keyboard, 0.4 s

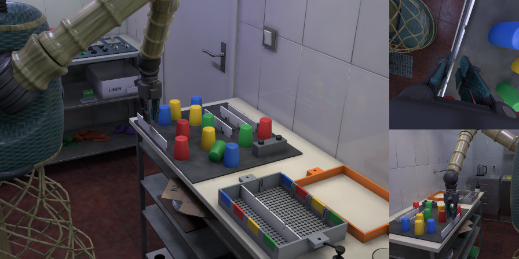R -162 750 1655, 0 100 0, 89 0 46, 19. Base. Camera 841, 0 44 90, 100 -1 0

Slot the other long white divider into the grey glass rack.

> f31
